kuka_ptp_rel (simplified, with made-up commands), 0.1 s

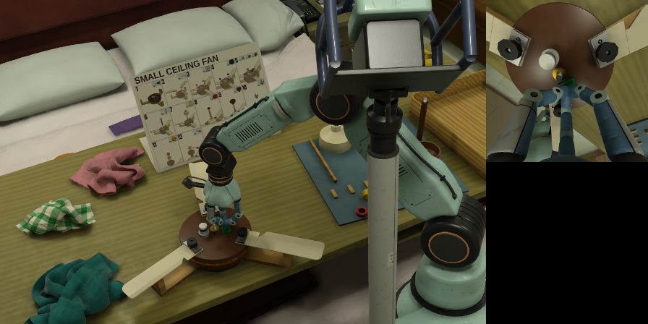R joints -41 33 93 -7 47 116, 390 352 99, 1 2 -100, 33 -94 -1, 0, tips 0 -5 144, 3 5 144, -7 3 144. Torso joints 266. Base. Camera -707 728 1290, 70 -28 -65, -42 -91 -6

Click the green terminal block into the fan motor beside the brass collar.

PTP_REL {A1 -0.06, A2 -1.01, A3 0.29, A4 0.08, A5 0.64, A6 -0.06}
GRIP(39.7)
